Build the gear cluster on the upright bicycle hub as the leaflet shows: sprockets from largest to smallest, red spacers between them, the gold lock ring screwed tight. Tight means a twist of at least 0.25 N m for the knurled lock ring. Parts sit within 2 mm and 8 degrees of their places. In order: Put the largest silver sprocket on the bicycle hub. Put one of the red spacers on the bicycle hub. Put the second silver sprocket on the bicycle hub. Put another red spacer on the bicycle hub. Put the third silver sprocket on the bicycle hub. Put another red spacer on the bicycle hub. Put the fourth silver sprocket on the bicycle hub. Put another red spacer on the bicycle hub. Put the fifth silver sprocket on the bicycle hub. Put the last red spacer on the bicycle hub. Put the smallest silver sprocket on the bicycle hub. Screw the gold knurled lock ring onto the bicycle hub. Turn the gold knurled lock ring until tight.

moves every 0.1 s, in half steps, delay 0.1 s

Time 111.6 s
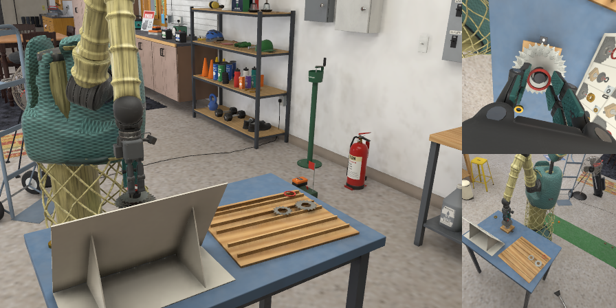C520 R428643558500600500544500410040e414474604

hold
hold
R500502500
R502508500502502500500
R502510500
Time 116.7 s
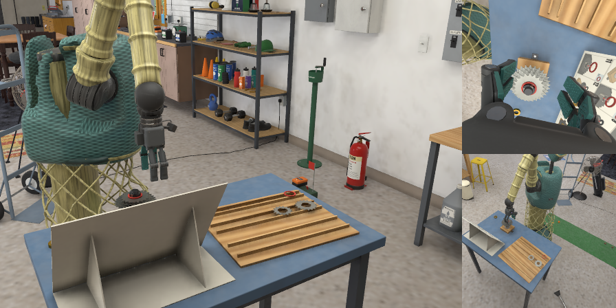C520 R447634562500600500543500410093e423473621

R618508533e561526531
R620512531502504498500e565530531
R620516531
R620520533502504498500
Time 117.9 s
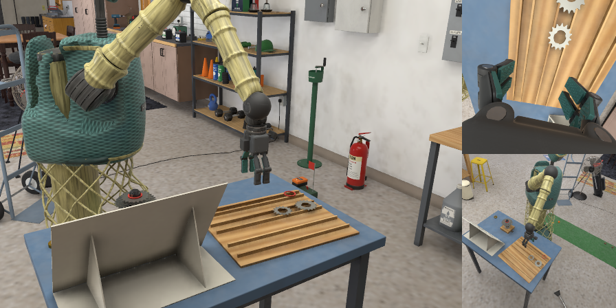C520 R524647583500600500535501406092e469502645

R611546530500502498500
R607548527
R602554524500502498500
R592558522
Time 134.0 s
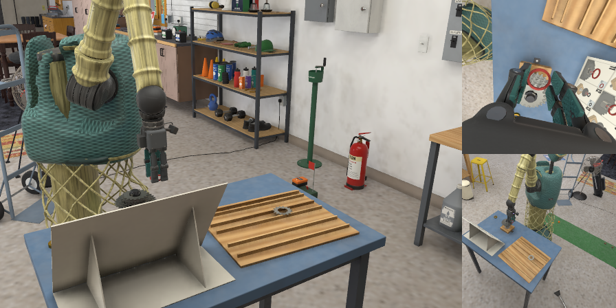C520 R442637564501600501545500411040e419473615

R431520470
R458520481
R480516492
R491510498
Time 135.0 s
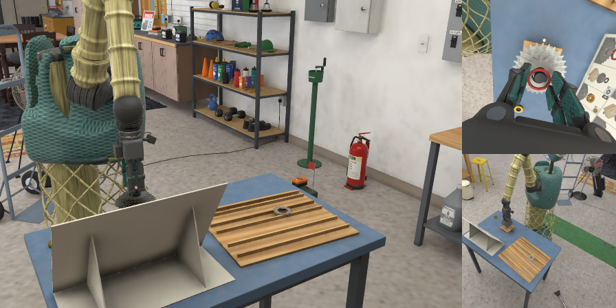C520 R428642558500600500545500411040e412474603

R500504500
R500508498
R500510498500502500500
R500510500
R502510500
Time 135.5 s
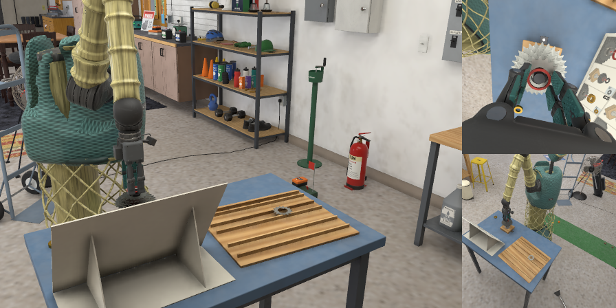C520 R428644557500600500544500410040e413475602

R502508500
R502506502
R503504504
R499502504
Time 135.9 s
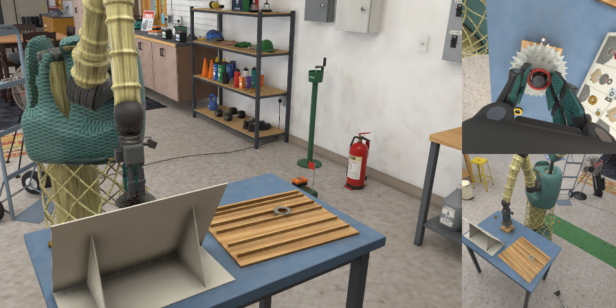C520 R429646557500600500544500410040e414476600

R497502505
R496500503
R496500501
R496500499500500500500
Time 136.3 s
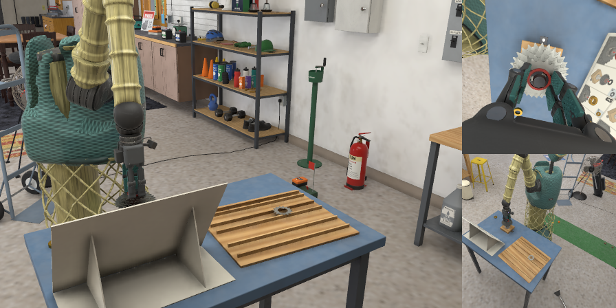C520 R429646558500600500544500410040e414476599

hold
R500500498
hold
R500502500
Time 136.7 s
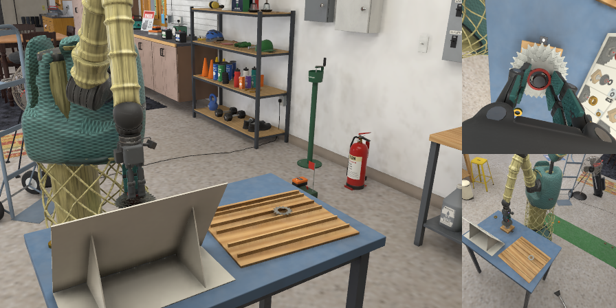C520 R429646557500600500544500410040e413476599

R498504500
R498506500
R498504500
hold
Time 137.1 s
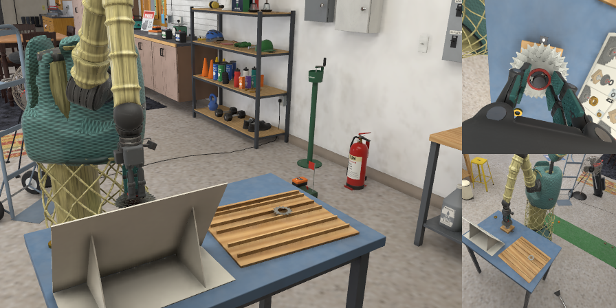C520 R429647558500600500544500410040e414477598

hold
R500500500
hold
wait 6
R500500500500500500515
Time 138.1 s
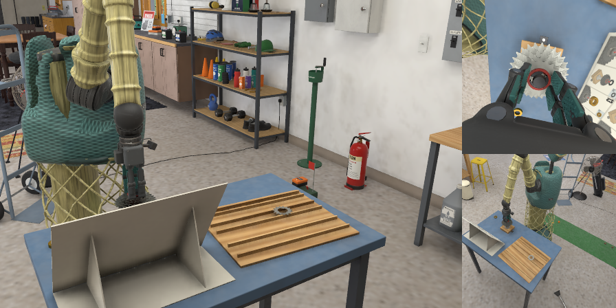C520 R429647557500600500544500410040e414477599

hold
R498502500
R498502502
hold
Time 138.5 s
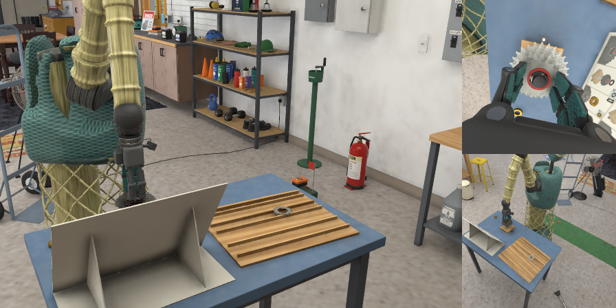C520 R428647557500600500544500410055e414477598

hold
R500494502500500500527
R500474502
R509456502
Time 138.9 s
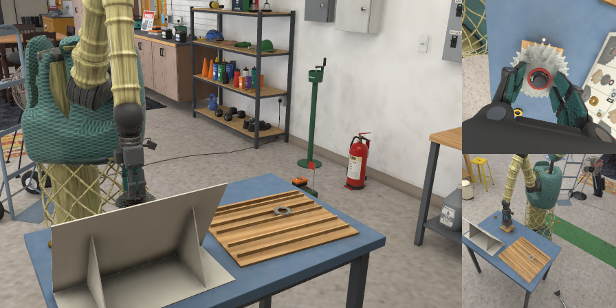C520 R428646557500600500544500410059e414477599

R536444509
R566448516500498500500
R596468523
R614490523500498500500
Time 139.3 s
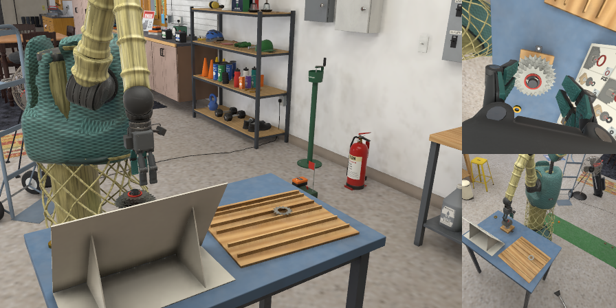C520 R439635560500600500545500411082e416472612

R621508526500496500500e568522528
R621516526
R621522526502496498500
R619528527502496498500
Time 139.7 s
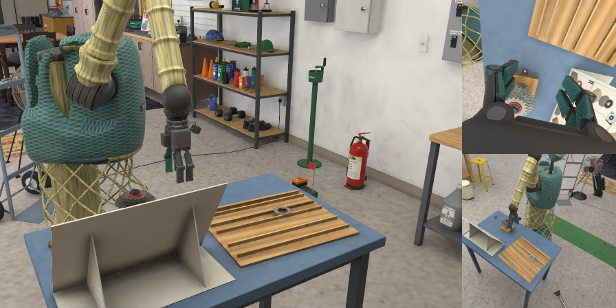C520 R465637565499600500547500412082e432477621

R619532525500496498500
R617534525500496498500
R617536527502496498500
R617540525500496498500
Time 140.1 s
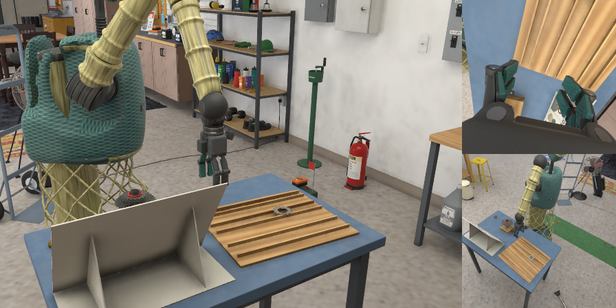C520 R491644571499600500549500413082e449486626

R614542523500496498500e565556508
R614546523
R612548524500496498500
R610550524
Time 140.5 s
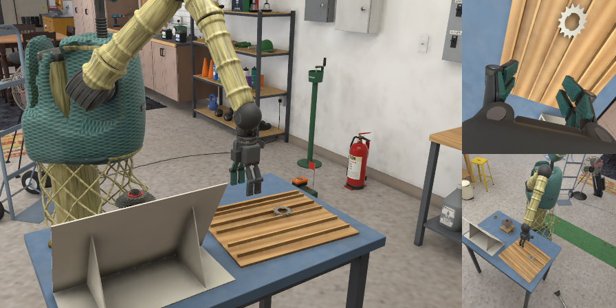C520 R517654577499600500552501414082e464499630

R604552523
R595554519499498496500
R576550514
R555542510
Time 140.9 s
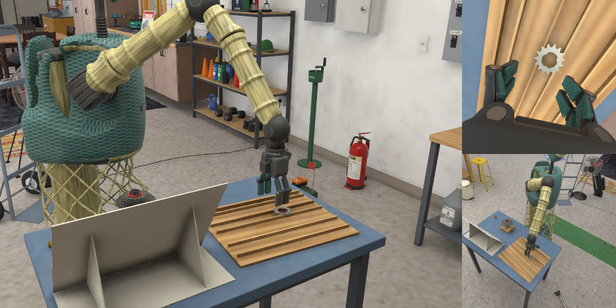C520 R539666582499600500554500416082e478515634

R531530504
R514520501
R506510499
R500506498
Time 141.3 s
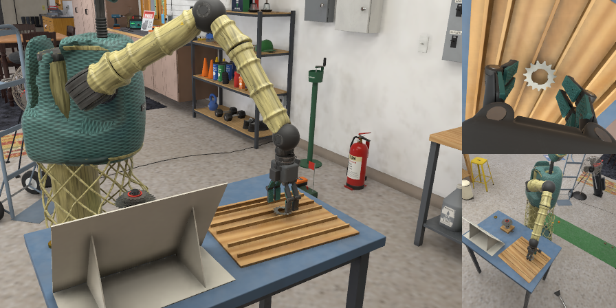C520 R545672583500600500553500415082e484523635

hold
hold
R500500500
R500506500502500500500
R500514500
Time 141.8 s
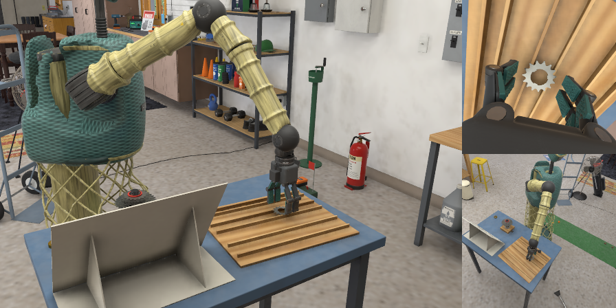C520 R545672583500600500553500415082e484524634

R500514500
R502510500
R500506502
R500504502
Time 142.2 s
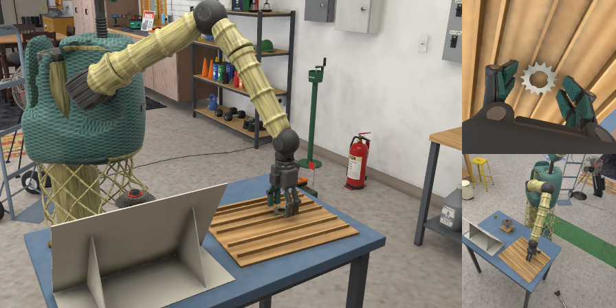C520 R545675583500600501553500415082e485526632

R500502500
hold
R498500500500500500471
hold
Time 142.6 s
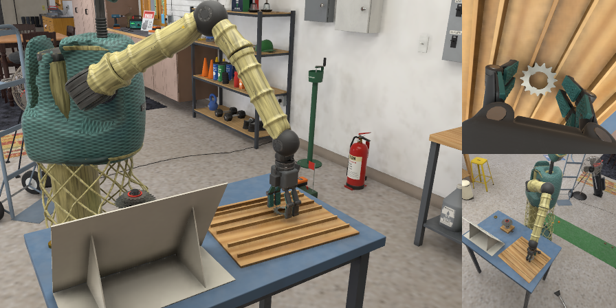C520 R545676583500600501553500415082e485526632

hold
hold
hold
hold
R498478500
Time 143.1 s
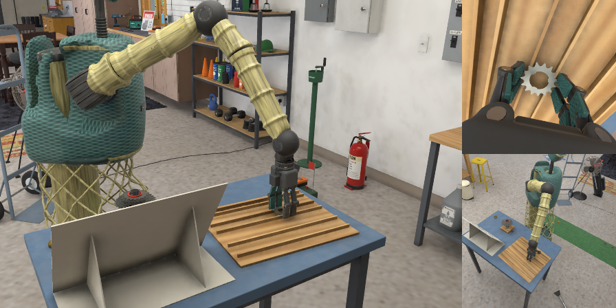C520 R545676583500600501553500415062e485526632

R492456500
R469438496500496500500
R443430488500492500500
R419430482500488500500
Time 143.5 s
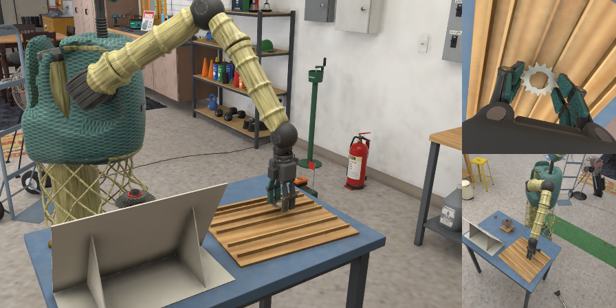C520 R542668582500600500554500416062e481519633

R403436480500482502500
R394446475500478502500
R387452474500478502500e424428461
R385458475500476502500e421434460
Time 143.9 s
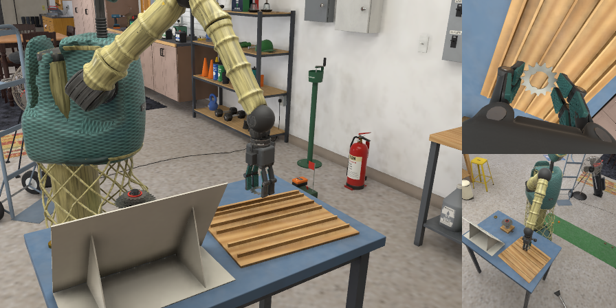C520 R522654578501600500565500424062e466502628

R383464475500474502500e422440462
R383468475498474502500e422446462
R383470475498474502500e418450462
R381474475500474502500
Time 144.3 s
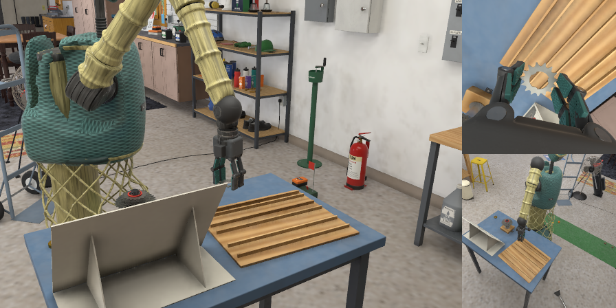C520 R497646572501600500578499438062e448488619

R379478476500474502500
R379482474498474502500
R379484474499476504500
R379488474501478504500
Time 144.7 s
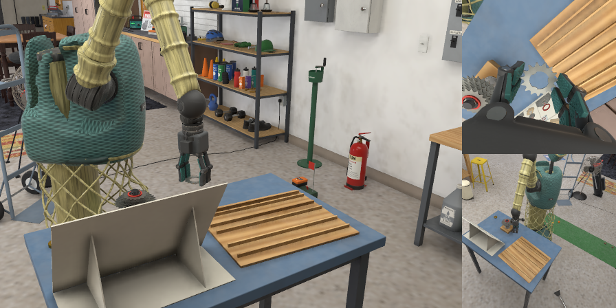C520 R471640566501600500589499455062e428478610

R379492474500480502500
R381498475498484502500e421484470
R390504476498490502500e432490472
R411514482498494502500
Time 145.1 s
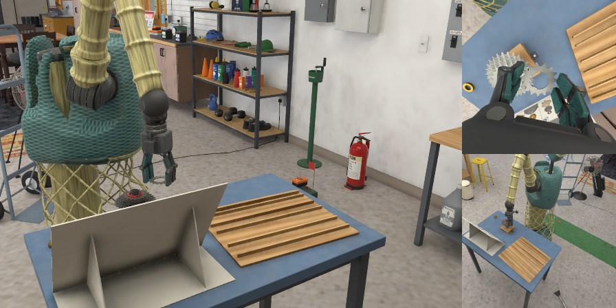C520 R444639561501600501595499469062e408473602

R434520486
R460520491
R481516495
R494510499
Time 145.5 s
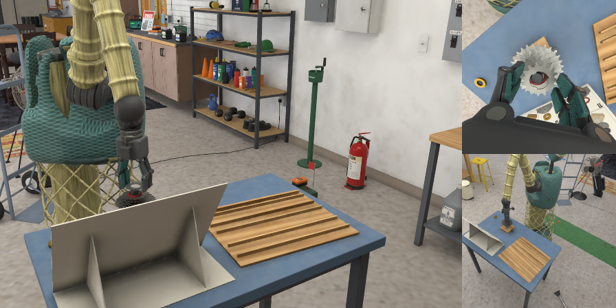C520 R429642558501600500596500471062e401474596

R498504500
hold
R500500500
R500500500
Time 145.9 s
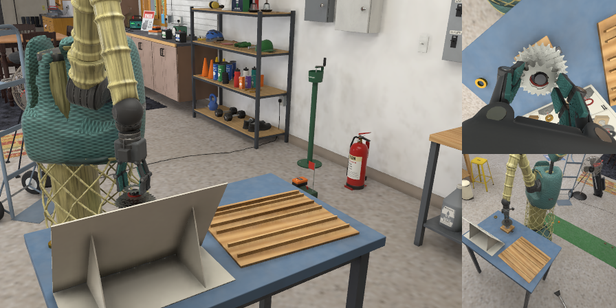C520 R428644557500600500596500471062e402475595

hold
hold
R502502500
R502508500
R502510500
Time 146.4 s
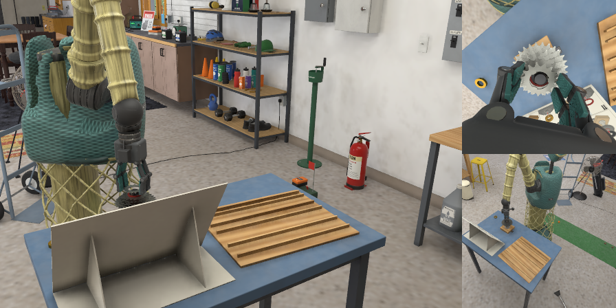C520 R428644557500600500596500471062e402475595

R502508500
R502508500
R502508502
R501508504
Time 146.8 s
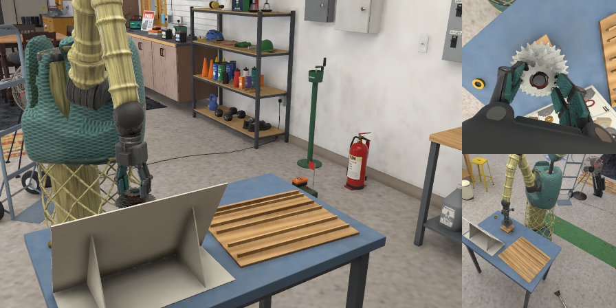C520 R429646557500600500596500471062e404476593

hold
R497504505
R494502503
R496502499
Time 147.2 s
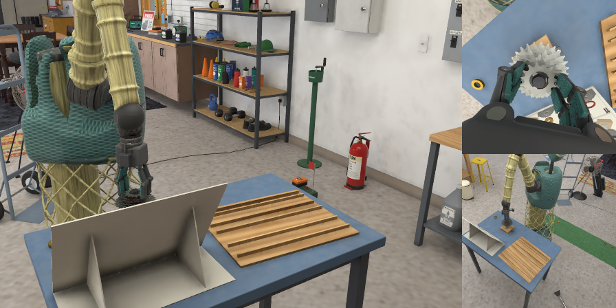C520 R429647557500600500596500471062e405477592

hold
R499502496
R501502496
R502502498
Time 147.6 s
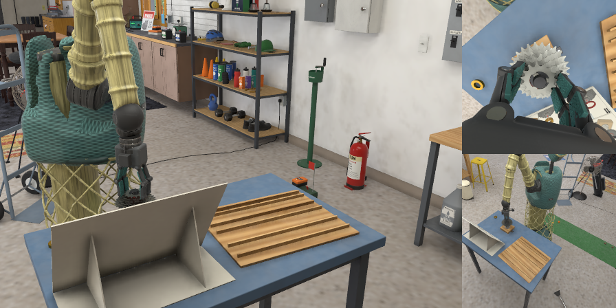C520 R429648557500600500596500471062e404477591

R504502499
R502502500500494500500
R500502500500486500500
hold
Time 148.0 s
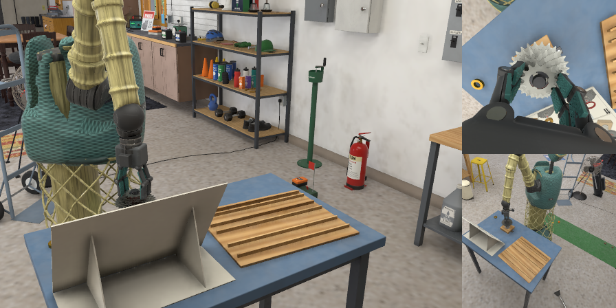C520 R429648557500600500596500473062e404477591

R500502500
hold
hold
R500500500500500500500
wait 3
R500500500500500500515
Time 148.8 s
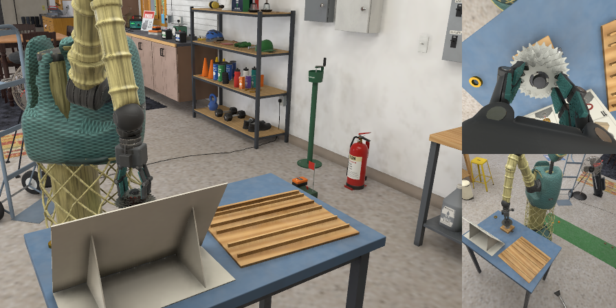C520 R429647557500600501597500477062e404477591

R500500500500498500500
R500502500
R500500502498498500500
hold
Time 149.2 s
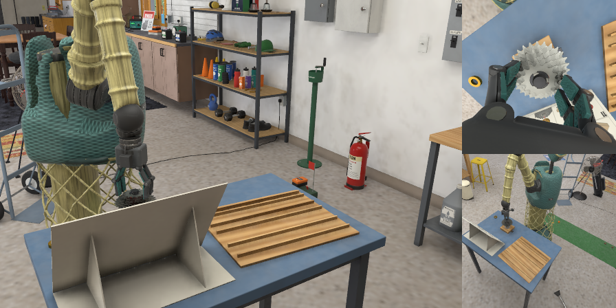C520 R429648557500600501597500478077e404477591

hold
hold
hold
R500490500
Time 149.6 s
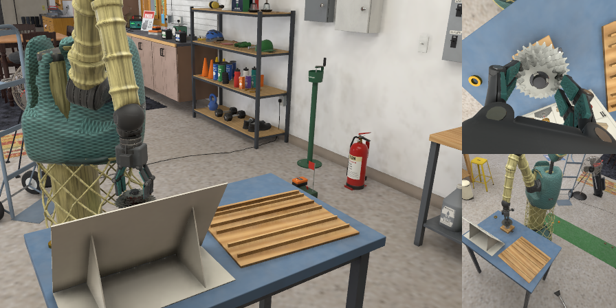C520 R429648557500600500598500478077e404477591

R498468500
R487452498500496500483
R462446491500484500500e439472534
R437456481500472500500e454476535
